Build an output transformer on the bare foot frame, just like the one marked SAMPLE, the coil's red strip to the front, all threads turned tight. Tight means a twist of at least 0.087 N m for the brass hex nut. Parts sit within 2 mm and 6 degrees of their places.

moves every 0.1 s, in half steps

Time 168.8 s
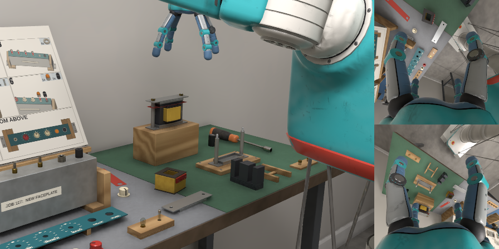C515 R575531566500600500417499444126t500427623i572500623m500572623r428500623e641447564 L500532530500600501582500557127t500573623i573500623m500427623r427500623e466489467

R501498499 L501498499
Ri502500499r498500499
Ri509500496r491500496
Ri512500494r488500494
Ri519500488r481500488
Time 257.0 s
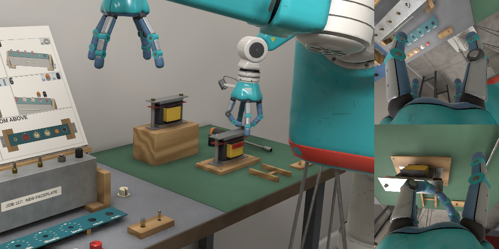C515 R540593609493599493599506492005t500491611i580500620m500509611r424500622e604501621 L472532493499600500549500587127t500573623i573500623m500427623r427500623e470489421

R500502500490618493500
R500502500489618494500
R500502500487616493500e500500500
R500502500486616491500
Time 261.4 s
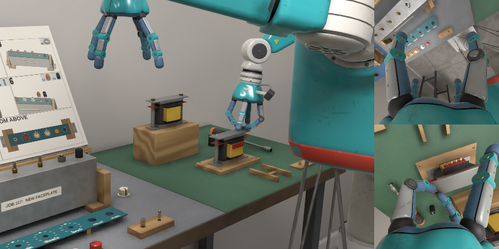C515 R540594609487598487404491525007t500489612i595500610m500510611r404500609e610506622 L472532493499600500548500587127t500573623i573500623m500427623r427500623e470489421

R500498500496544493500t500503498i501500499m500497498
R501498499490592487500t500507496i499500500m500493494r504500503
R504498499486612486500t500510494i497500503m500490491r505500504
R503498500486614486500t500509494i495500504m500489491r505500504
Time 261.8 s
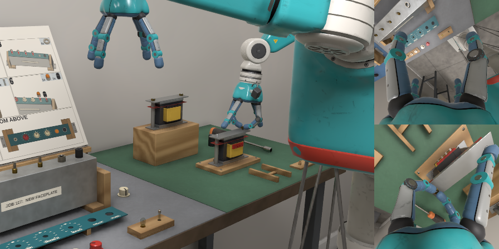C515 R540594609488598487430501571005t500490611i592500612m500509611r407500611e609505622 L472532493499600500549500587127t500573623i573500623m500427623r427500623e470489421

R501498499486614486500t500509494i495500504m500488491r505500504e493494499
R501498499486616486500i495500503r505500504
R501498499486616486500i496500503r506500504
R500500497486614486500i497500502r506500504
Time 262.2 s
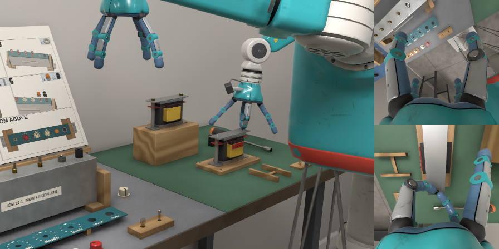C515 R540594609488598487510514599005t500490611i586500617m500509611r412500615e608504622 L472532493499600500549500587127t500573623i573500623m500427623r427500623e470489421

R500500497486614486500i496500503r506500504
R500500497487616484500i498500501r506500503
R500500497487616484500r506500503e494496500
R499500499486614486500
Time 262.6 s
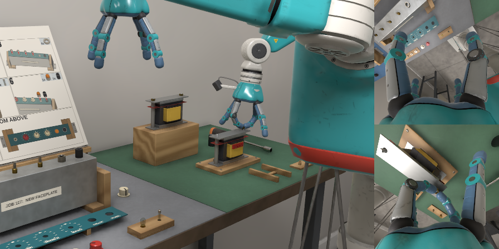C515 R540594609488599487583517554005t500491611i582500619m500509611r420500620e608504622 L472532493499600500548500587127t500573623i573500623m500427623r427500623e470489421

R499500499486614486500i503500498r505500502
R499500499486614486500e493494499
R499500499486614486500
R499500499486616486500
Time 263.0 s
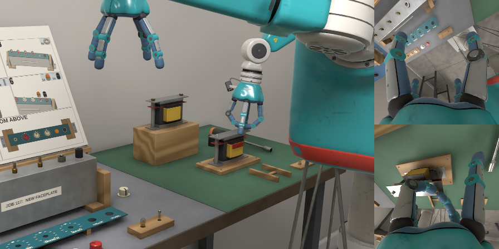C515 R540594609488598487595508470005t500491611i582500619m500510611r424500621e607503621 L472533493499600500549500587127t500573623i573500623m500427623r427500623e470489421

R499500499486616486500
R500500497487614484500
R500500497487614484500e490494499
R499500499486614486500
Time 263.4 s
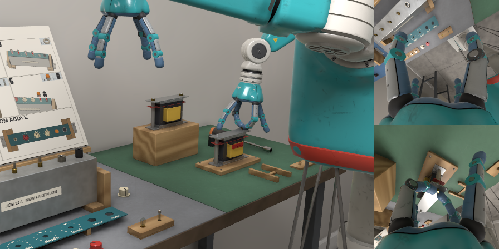C515 R540594609488598487548494412005t500491610i582500619m500510612r425500621e607502621 L472532493499600500548500587127t500573623i573500623m500427623r427500623e470489421

R500500497486616486500
R500500497486616486500t500505497i502500499m500490493
R499500499486614486500t500502499i501500500m500496498
R499500499487606487500t500499500m500501500e490494499
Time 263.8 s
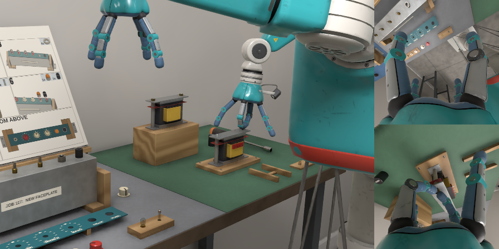C515 R540594609488598487453483414005t500491610i583500619m500510612r425500621e607501621 L472532493499600500548500587127t500573623i573500623m500427623r427500623e470489421

R499500499492566491500t500498500m500502500
R499500499497524497500t500496500m500504500
Rt500496500m500505500
Ri503500498r497500499
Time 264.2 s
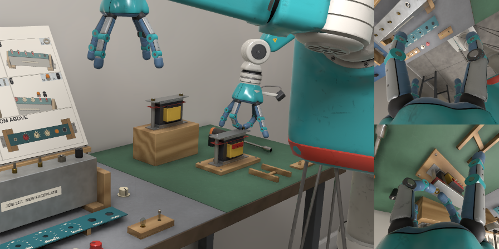C515 R540594609488598487429482432012t500487610i582500620m500513611r425500621e606500621 L472533493499600500548500587127t500573623i573500623m500427623r427500623e470489421

Ri506500496r491500495
Ri510500493r488500494
Ri508500494r489500493
Rt500499501i505500496r488500492
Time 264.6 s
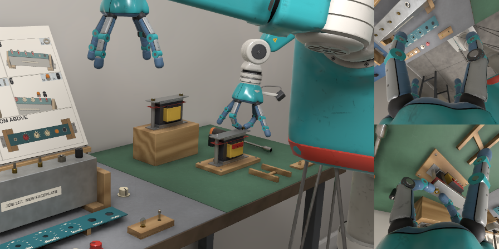C515 R540594609488598487429482432016t500486610i589500615m500515611r414500616e606500621 L472532493499600500548500587127t500573623i573500623m500427623r427500623e470489421

R501496499500492500500i507500494
R501496499506452506500r494500495
R503496500511408511500r497500497
R503496500513388513500i503500498r498500498
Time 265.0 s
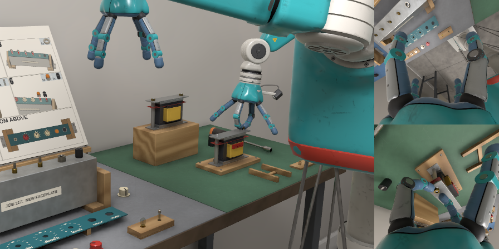C515 R540594609488598487449483416016t500485611i594500610m500515611r406500610e606501621 L472532493499600500548500587127t500573623i573500623m500427623r427500623e470489421

R501498499514386514500
R501498499513386516500
R503498500513384516500e500502500
R500496500514384514500i501500499
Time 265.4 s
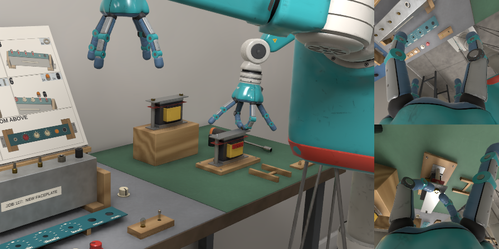C515 R540594609488598487533491406016t500485611i595500609m500515611r404500609e607502621 L472532493499600500548500587127t500573623i573500623m500427623r427500623e470489421

R501496499514384514500
R501498499513384516500
R503498500513384516500
R503498500513384516500
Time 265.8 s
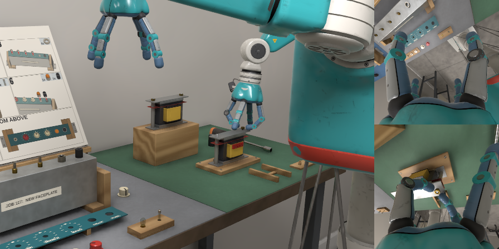C515 R540594609489598487597508476016t500485611i595500610m500515611r404500609e607503621 L472532493499600500548500587127t500573623i573500623m500427623r427500623e470489421

R501498499513386516500e500502500
R500496500514386517500
R501496499514384514500
R501498499514384514500
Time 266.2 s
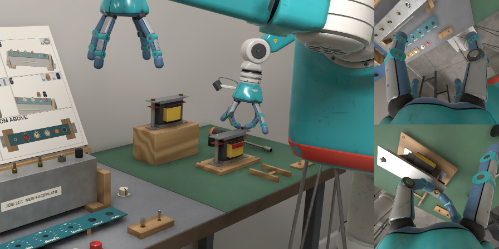C515 R540594609488599487579517560016t500485611i595500610m500515611r404500609e608504622 L472532493499600500548500587127t500573623i573500623m500427623r427500623e470489421

R501498499513384516500e500502500
R501498499513384516500
R500496500514384514500
R503498500514384514500
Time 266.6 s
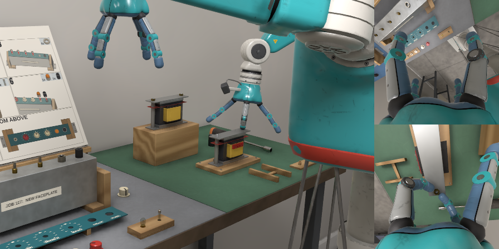C515 R540594609489599487502513599016t500485611i595500610m500515611r404500609e608505622 L472532493499600500548500587127t500573623i573500623m500427623r427500623e470489421

R503498500513386516500
R501498499513386516500e500498500 Le500502500
R501496499514384514500t500504500m500495500
R500496500514384514500t500505500
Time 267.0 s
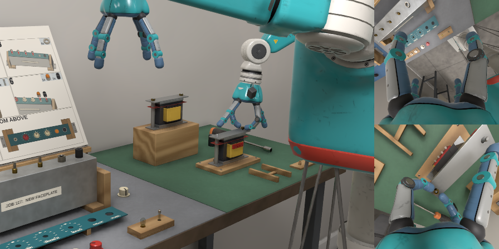C515 R540594609488598487424499565015t500486611i595500610m500514612r404500609e608505622 L472533493499600500548500587127t500573623i573500623m500427623r427500623e470489421

R501498499513392513500t500505500m500494500
R501498499508432509500t500501500m500494500
R500496500501484501500t500499499m500494499
R500498500494546494500t500504497i501500499m500495496r500500501
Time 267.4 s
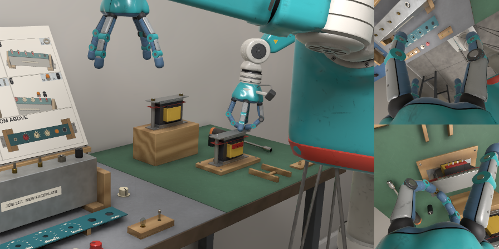C515 R540594609489599487403491521007t500489612i595500610m500509612r404500609e609506622 L472532493499600500548500587127t500573623i573500623m500427623r427500623e470489421

R501498499489594489500t500508495i498500501m500492492r503500503e496494499
R504498499487612487500t500510493i495500504m500489490r505500504
R501498499486614486500t500509494i494500505r507500506
R501498499486616486500i495500503r506500505
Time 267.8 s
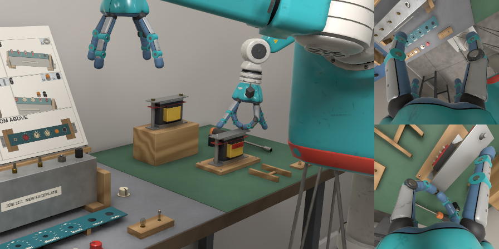C515 R540594609488598487436502577005t500490611i590500614m500509611r409500613e608505622 L472532493499600500549500587127t500573623i573500623m500427623r427500623e470489421

R501498499487616484500i497500502r504500503
R501498499487616484500r503500502e497494500
R501498499486616486500i495500503r503500502
R500498497487616487500
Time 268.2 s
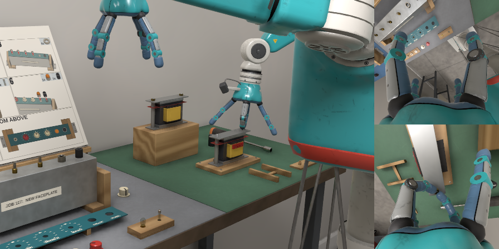C515 R540594609489598487530516594005t500491611i585500617m500509611r414500617e608504622 L472532493499600501548500587127t500573623i573500623m500427623r427500623e470488421

R500498497486616486500r502500501e493496499
R500498497486614486500i496500502r502500501
R500498497487614484500
R500498497487616484500i497500501r503500502
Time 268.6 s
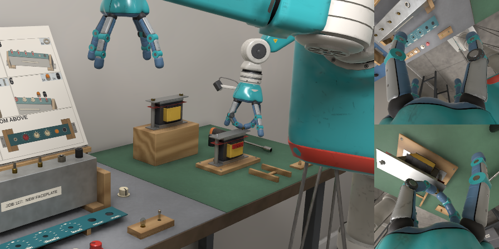C515 R540594609489599487592515536005t500491611i580500620m500509611r417500618e608503621 L472532493499600500549500587127t500573623i573500623m500427623r427500623e470489421

R500498497486616486500i497500501r503500502
R500498497486616486500e497494500
R500498497487616484500i497500501m500487490r501500500
R500500497487616484500
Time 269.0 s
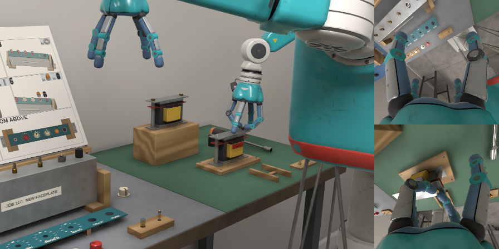C515 R540594609489598487591505460005t500491611i577500621m500510611r419500620e607503621 L472532493499600500548500587127t500573623i573500623m500427623r427500623e470488421

R500500497487616487500
R500498497486616486500t500507495r502500501e496492499
R500498497486614486500r504500502
R500498497487614484500
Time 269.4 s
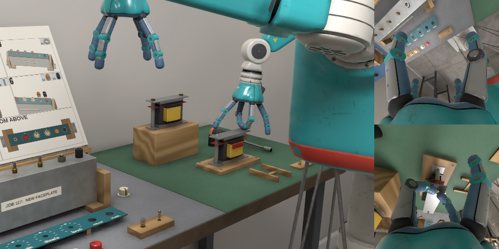C515 R540594609488598487517489402005t500491610i575500622m500510611r421500620e607502621 L472533493499600500549500587127t500573623i573500623m500427623r427500623e470489421

R500500497487616484500t500505497m500489493r502500501
R500500497486616486500t500502499m500496498r499500499
R499500499487608487500t500499500m500501500r498500499e490494499
R499500499492568491500t500498500m500503500
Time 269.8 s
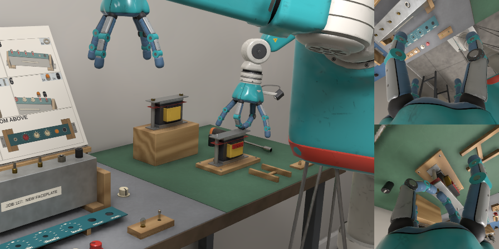C515 R540594609488598487444483419005t500491610i575500622m500509612r423500621e606501621 L472532493499600500548500587127t500573623i573500623m500427623r427500623e470489421

Rt500497500m500504500
Rt500496500m500505500r499500500
Ri501500499r498500499
Ri507500497r494500497
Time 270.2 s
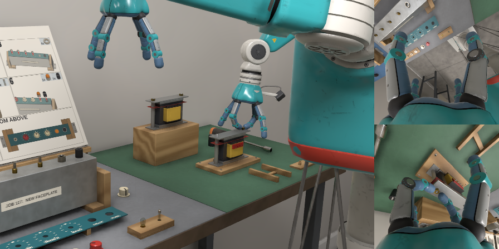C515 R540595609488598487429483432014t500486610i575500622m500514611r420500620e605501621 L472532493499600500548500587127t500573623i573500623m500427623r427500623e470489421

Ri511500494r491500494
Ri515500491r489500492
Rt500500501i513500491r492500493
R501496499501492501500i510500493r491500493
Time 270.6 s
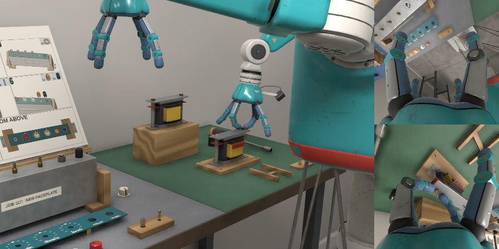C515 R540595609488598487429483432016t500486611i589500614m500515611r412500615e605501621 L472532493499600500548500587127t500573623i573500623m500427623r427500623e470489421

R503496500506452506500i506500495
R503496500511410511500r495500496
R501498499513390516500i502500498r497500497
R503498497514384514500i501500499r498500498
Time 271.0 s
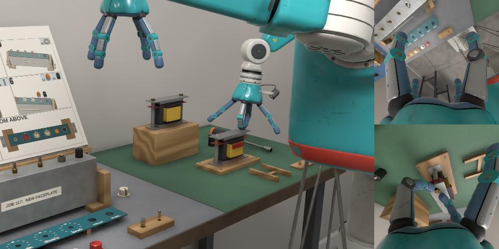C515 R540594609488598487478485404016t500486611i595500609m500515611r405500610e606502621 L472532493499600500548500587127t500573623i573500623m500427623r427500623e470489421

R503496500514384514500
R503498500514384514500r497500497
R500498500513384516500i500500501e500500500
R500498500513386516500
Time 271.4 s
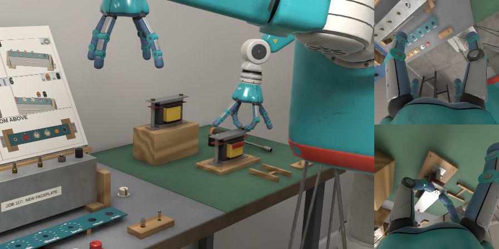C515 R540594609488599488553496415016t500486611i596500609m500515611r406500610e607502621 L472532493499600500549500587127t500573623i573500623m500427623r427500623e470489421

R500496500514386514500i501500500
R503496500514384514500
R501498499513384516500
R501498499514384514500e500500500
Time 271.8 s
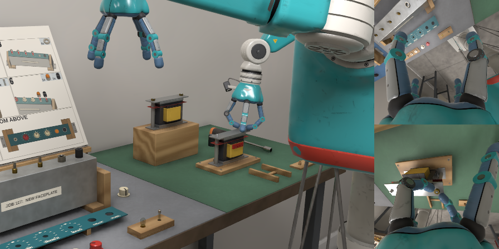C515 R540594609488598487599510487016t500486611i596500609m500515611r406500610e608504621 L472532493499600500548500587127t500573623i573500623m500427623r427500623e470489421

R501496499514384514500
R501496499513384516500
R503498500513386516500
R503498500514384514500
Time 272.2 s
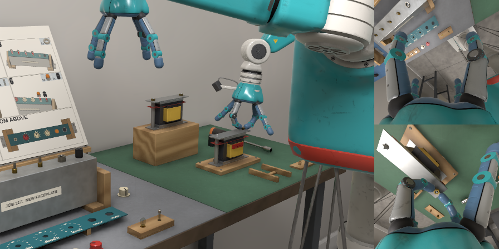C515 R540594609488598487563518575016t500486611i595500609m500515611r406500610e608504622 L472532493499600500548500587127t500573623i573500623m500427623r427500623e470489421

R501498499514384514500e500500500
R499496499513384516500
R500496500514384514500
R503498500514386514500
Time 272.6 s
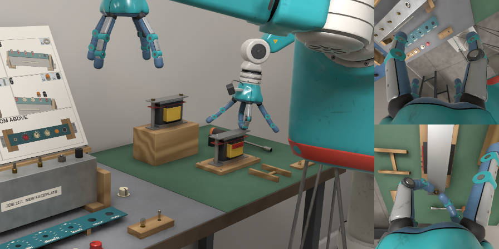C515 R540594609488599488480510597016t500486611i595500609m500515611r406500610e608505622 L472533493499600500548500587127t500573623i573500623m500427623r427500623e470489421

R501498499513386516500e503502500
R501498499514384514500t500504500i501500499m500496500r498500498
R501498499514384514500t500505500m500495500
R501498499513392513500t500505500m500495500
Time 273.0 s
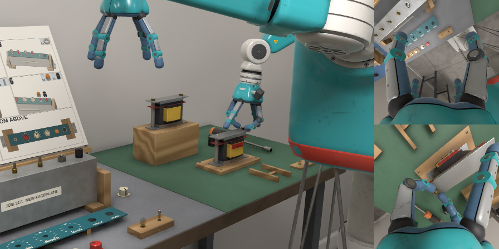C515 R540594609488599488412495547011t500489611i595500610m500513612r406500611e609506622 L472532493499600500549500587127t500573623i573500623m500427623r427500623e470489421

R503496500508434509500t500500499m500495500
R500496500503484503500m500494500e497494500 Le500500500
R500498500494544494500t500502499m500497498
R501498499489592489500t500506497i499500500m500493494r499500499
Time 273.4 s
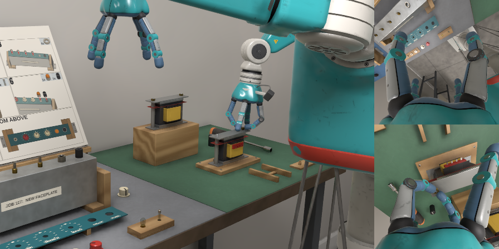C515 R540594609488599488406493534006t500489611i595500610m500509612r406500611e609505622 L472532493499600500549500587127t500573623i573500623m500427623r427500623e470489421

R504498499486612486500t500510495i497500503m500490491r502500502
R503498500486616486500t500510494i494500504m500489491r504500504e497496500 Le500500500
R501500499486616486500i494500504m500487490r505500504
R501500499486616486500i495500504r505500504
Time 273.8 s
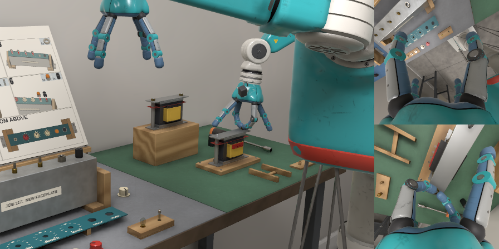C515 R540594609488599487465508593005t500491611i589500615m500509611r410500614e608505622 L472532493499600500548500587127t500573623i573500623m500427623r427500623e470489421

R501500499486616486500t500509493i494500504r505500503
R501500499486616486500m500488491r503500502e493494499
R501500499486616486500
R501500499486616486500i496500502r504500502
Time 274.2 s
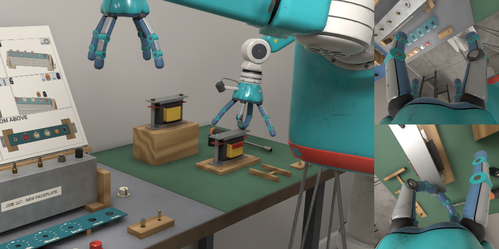C515 R540594609488598487550517585005t500491611i583500618m500509611r415500617e608504622 L472533493499600500549500587127t500573623i573500623m500427623r427500623e470489421

R501500499486616486500i496500502r504500502
R500500497487614484500
R500500497487614484500i496500502r504500502
R500500497486616486500e497494500
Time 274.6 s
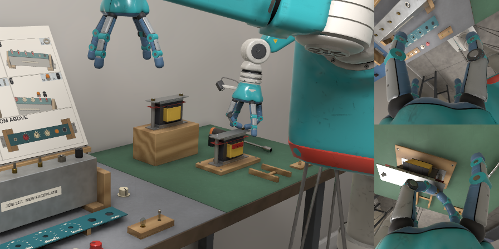C515 R540594609488599488598513514005t500491611i579500620m500510611r419500619e608504621 L472532493499600500548500587127t500573623i573500623m500427623r427500623e470489421

R501500499486616486500i497500501r504500502
R500500497486616486500
R500500497486616486500
R500500497486616486500i499500500r502500501e493492499
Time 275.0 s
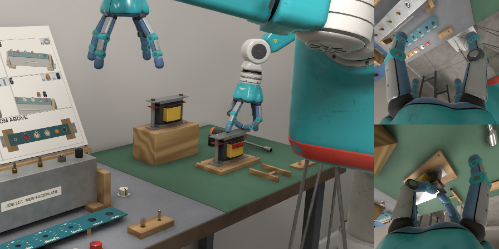C515 R540594609488598487580502440005t500492611i576500621m500510612r422500621e607503621 L472533493499600500548500587127t500573623i573500623m500427623r427500623e470488421

R501500496486614486500
R501500496486614486500
R500500497486616486500
R500500497487616484500t500506496m500489493
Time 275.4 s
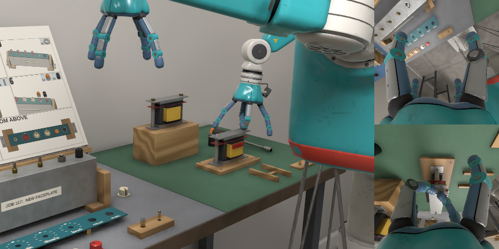C515 R540594609488598487505488401005t500492610i575500622m500510612r424500622e607502621 L472532493499600500549500587127t500573623i573500623m500427623r427500623e470489421

R499500496487614484500t500502499m500496498
R499500496487608487500t500499500m500501500e490494499
R500500497492568491500t500498500m500502500
Rt500496500m500504500
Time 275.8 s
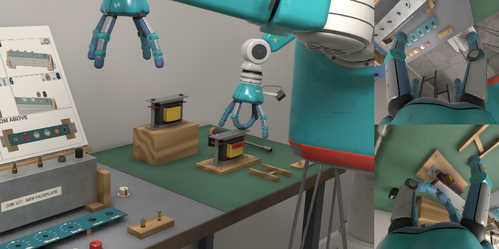C515 R540594609488599488429483431007t500490610i575500622m500511612r424500622e606501621 L472532493499600500548500587127t500573623i573500623m500427623r427500623e470489421

Rt500496500m500505500
Ri503500499r497500499
Rt500498500i511500494m500502500r489500494
Ri513500493r488500493
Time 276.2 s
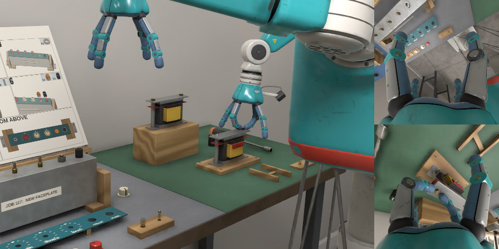C515 R540595609489599488428483432015t500487610i578500620m500515612r420500620e605501621 L472532493499600500548500587127t500573623i573500623m500427623r427500623e470489421

Rt500499501i515500491r490500493
Ri511500493r491500494
R501496499500492503500i507500494r492500493
R500496500506452509500r494500495
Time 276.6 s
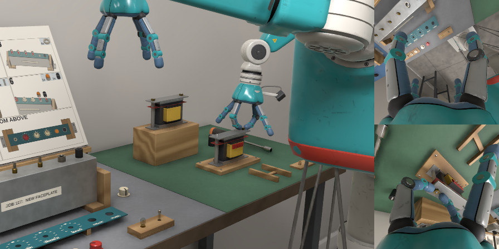C515 R540595609488598487430483430016t500486611i594500611m500515612r408500612e606501621 L472532493499600500548500587127t500573623i573500623m500427623r427500623e470489421

R500498500511410514500i502500498
R501498499514390514500i502500498
R501498499514386514500i502500499
R500498500514384514500
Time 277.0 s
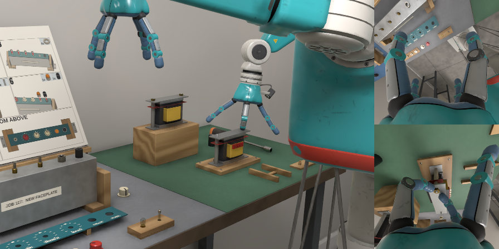C515 R540595609488598487500487401016t500486611i593500612m500515612r405500609e607502621 L472532493499600500549500587127t500573623i573500623m500427623r427500623e470489421

R500496500516384516500i503500497r499500499e500502500
R501498499516386516500
R501498499514386514500
R503496500514384514500i502500499
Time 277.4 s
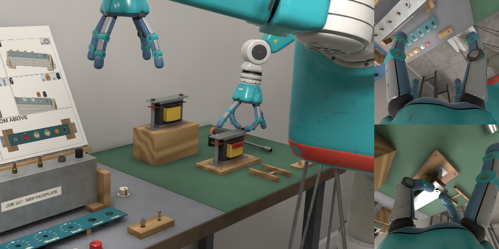C515 R539595609487598488569500428016t500486611i595500610m500515612r404500609e607503621 L472532493499600500549500587127t500573623i573500623m500427623r427500623e470489421

R501496499514384514500e500500500
R501498499514386514500
R500498500514386514500
R503498500514386514500i501500499
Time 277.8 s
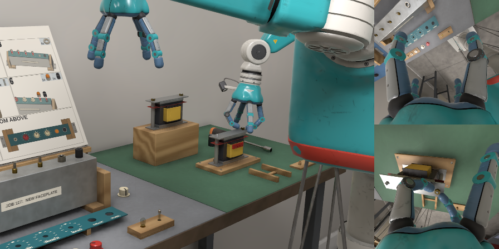C515 R540595609488598487597514518016t500486611i595500610m500515611r404500609e607504621 L472532493499600500548500587127t500573623i573500623m500427623r427500623e470489421

R501498499516384516500
R501498499516384516500e503498500
R501498499514386514500
R500498500513386513500
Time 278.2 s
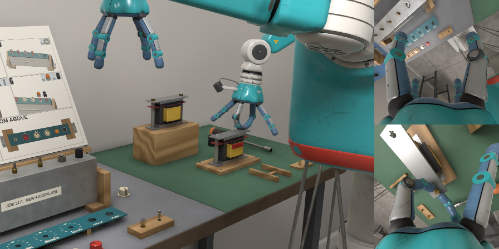C515 R540595609487598488546517587016t500486611i595500610m500515611r404500608e608504622 L472533493499600500549500587127t500573623i573500623m500427623r427500623e470489421

R501498501514384514500
R503498500514384514500
R501496499514386514500e500502500
R501498499514386514500
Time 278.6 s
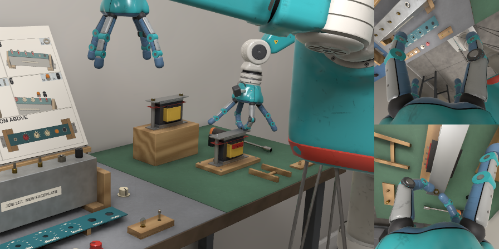C515 R540595609488598488461507592016t500486611i595500610m500515611r404500608e608505622 L472532493499600500548500587127t500573623i573500623m500427623r427500623e470489421

R501498499514384514500t500504500m500496500
R501498499514384514500t500505500m500495500e503500500
R500496500513394513500t500505500m500495500
R500496500508434509500t500500499m500494500
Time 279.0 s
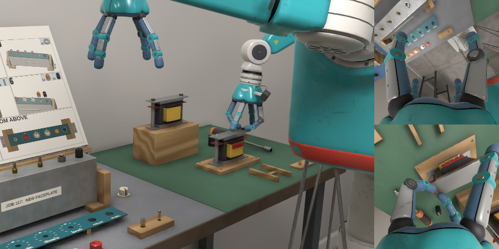C515 R540595609488598488405492531008t500489612i595500610m500511612r404500608e609506622 L472532493499600500548500587127t500573623i573500623m500427623r427500623e470489421

R500498500503484503500t500499499m500494499
R500498500494544494500t500502499m500499499
R501498499489592489500t500506497i500500499m500495495r501500501e496494499
R503498500486612486500t500509495i498500502m500491492r503500503
